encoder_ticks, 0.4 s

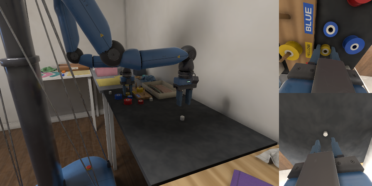R joints 4 21 73 0 -94 -94, 563 -253 863, 0 0 -100, 100 0 0, 38. L joints -4 -4 90 0 -87 -86, 409 196 784, 0 0 -100, -100 0 0, 35. Torso joints 762. Base. Camera 135 -847 1151, 31 89 -32, 94 -33 -1
2099,2286,2881,2050,980,975,38,2008,2008,3078,2047,1058,1065,35,762,0,0,2048

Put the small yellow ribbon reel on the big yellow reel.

2099,2286,2881,2050,980,975,38,2008,2007,3088,2047,1048,1065,29,762,0,0,2048
